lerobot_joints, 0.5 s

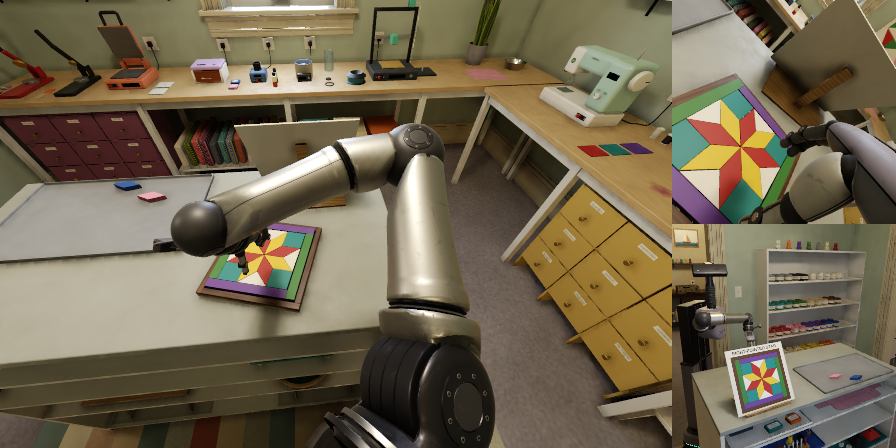R joints 126 55 62 127 77 101 -56, 433 -198 135, 1 0 -100, 51 -86 0, 74, tips 13 -4 105, 20 83 105, 5 83 106, -8 34 55. Torso joints 783. Base. Head -50 47. Camera 102 -62 556, 44 -52 -73, -77 -64 0
{"j1.pos": 126.2, "j2.pos": 54.7, "j3.pos": 61.7, "j4.pos": 126.5, "j5.pos": 77.0, "j6.pos": 101.2, "j7.pos": -55.9, "grip.pos": 92, "thumb_x.pos": 12.7, "thumb_y.pos": -4.2, "thumb_z.pos": 104.7, "index_x.pos": 19.6, "index_y.pos": 82.7, "index_z.pos": 105.2, "middle_x.pos": 5.4, "middle_y.pos": 82.6, "middle_z.pos": 105.7, "ring_x.pos": -8.2, "ring_y.pos": 33.9, "ring_z.pos": 55.3, "t1.pos": 783.4, "forward.pos": 0.0, "left.pos": 0.0, "turn_left.pos": 0.0, "pan.pos": -50.1, "tilt.pos": 47.0}

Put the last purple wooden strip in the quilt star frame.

{"j1.pos": 132.7, "j2.pos": 69.1, "j3.pos": 56.4, "j4.pos": 132.2, "j5.pos": 71.9, "j6.pos": 102.4, "j7.pos": -65.1, "grip.pos": 93, "thumb_x.pos": 12.7, "thumb_y.pos": -4.6, "thumb_z.pos": 104.6, "index_x.pos": 19.5, "index_y.pos": 82.2, "index_z.pos": 105.6, "middle_x.pos": 5.4, "middle_y.pos": 82.8, "middle_z.pos": 105.7, "ring_x.pos": -8.2, "ring_y.pos": 33.9, "ring_z.pos": 55.4, "t1.pos": 783.1, "forward.pos": -0.2, "left.pos": -0.1, "turn_left.pos": 0.0, "pan.pos": -50.1, "tilt.pos": 47.0}
